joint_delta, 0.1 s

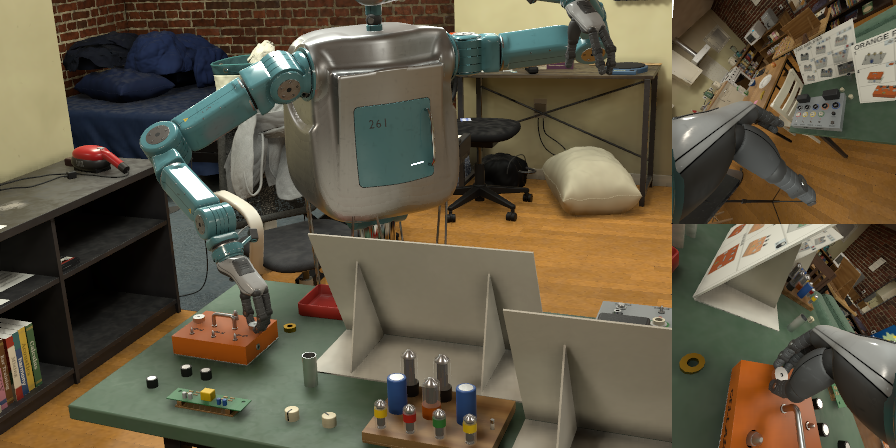R joints -22 65 2 102 60 -34 0, 372 -455 60, 0 0 -100, 98 19 0, 17, tips 15 30 124, 24 61 125, 7 63 125. L joints 94 66 -46 119 82 -105 47, 415 315 493, 0 0 -100, -100 0 0, 96, tips 15 12 123, 21 -106 124, 4 -106 125. Torso joints 389. Base. Camera 1996 -953 807, -88 37 -31, 41 91 -6

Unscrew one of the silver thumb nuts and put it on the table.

R557550432428779504156485t502511497i499494498m500494498 L503498500499501497501500 T499 B500500500
